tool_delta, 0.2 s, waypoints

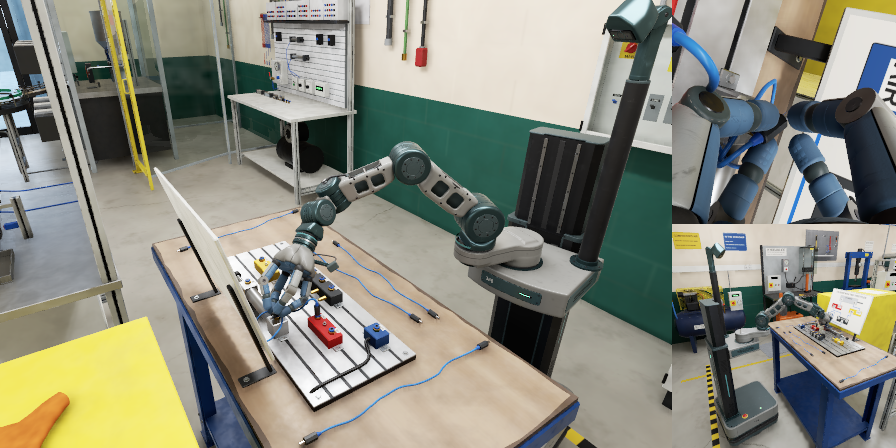R -145 614 827, -37 61 -70, -82 -57 -7, 18, tips 0 -19 156, 17 0 156, 0 19 156, -21 0 157. Base. Camera 706, 0 43 90, 100 1 0

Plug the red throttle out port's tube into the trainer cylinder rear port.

R499499501501499501495t500501500i496500499m500496499r507500498 B500500500
